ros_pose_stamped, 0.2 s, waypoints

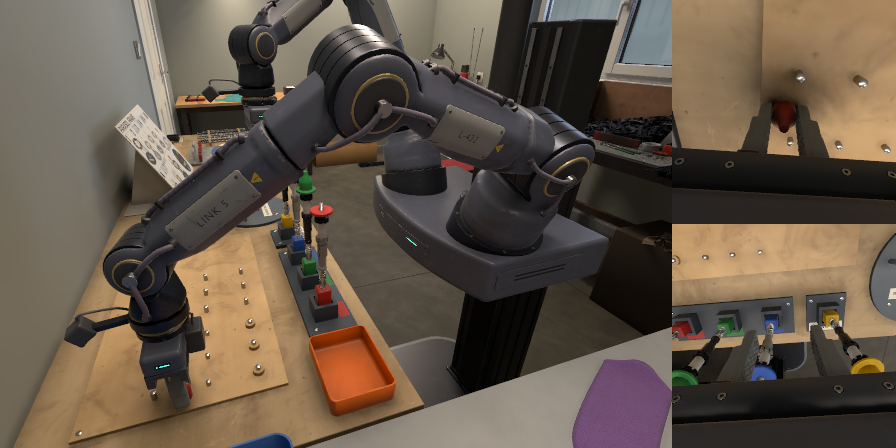R 432 -137 1000, 0 0 -100, 0 -100 0, 52. L 624 198 781, 0 0 -100, 0 -100 0, 24. Base. Camera 531 612 1230, -29 -84 -45, -94 33 0
right_pose: {position: {x: 0.4324, y: -0.1371, z: 1.0000}, orientation: {x: -1.000, y: 0.002, z: -0.002, w: 0.001}}
right_gripper: {position: 0.0517}
left_pose: {position: {x: 0.6239, y: 0.1980, z: 0.7813}, orientation: {x: 1.000, y: -0.002, z: 0.001, w: 0.001}}
left_gripper: {position: 0.0237}
base: {forward: 0.0000, left: 0.0000, turn_left: 0.000}

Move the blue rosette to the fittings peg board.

right_pose: {position: {x: 0.3930, y: -0.1140, z: 1.0205}, orientation: {x: -1.000, y: 0.002, z: 0.002, w: 0.001}}
left_pose: {position: {x: 0.6239, y: 0.1979, z: 0.7813}, orientation: {x: 1.000, y: -0.002, z: 0.001, w: 0.001}}
left_gripper: {position: 0.0177}
base: {forward: 0.0001, left: 0.0000, turn_left: 0.000}
